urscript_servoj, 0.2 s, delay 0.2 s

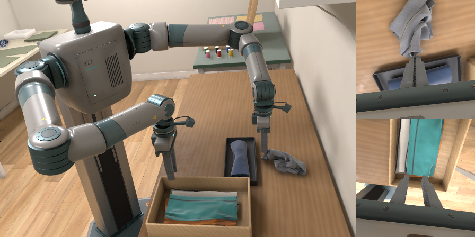R joints 84 25 -95 115 82 -85 56, 505 -57 168, 0 0 -100, 56 -83 0, 32. L joints 83 49 -106 94 83 -69 76, 620 338 76, 1 0 -100, 50 -87 0, 2. Torso joints 785. Base. Camera 1208 -621 895, -65 58 -50, 71 69 -13
servoj([1.4737, 0.4445, -1.6555, 2.0101, 1.4345, -1.4917, 0.9786]) # right
rq_move(192) # right
servoj([1.4571, 0.8562, -1.8437, 1.6353, 1.4558, -1.2101, 1.3325]) # left
rq_move(250) # left
set_torso([0.785])
set_base([0.000, 0.000, 0.0000])

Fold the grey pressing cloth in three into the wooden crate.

servoj([1.5161, 0.8710, -1.8075, 1.6346, 1.5072, -1.2891, 1.2973]) # left
rq_move(255) # left
set_base([0.000, 0.000, 0.0003])
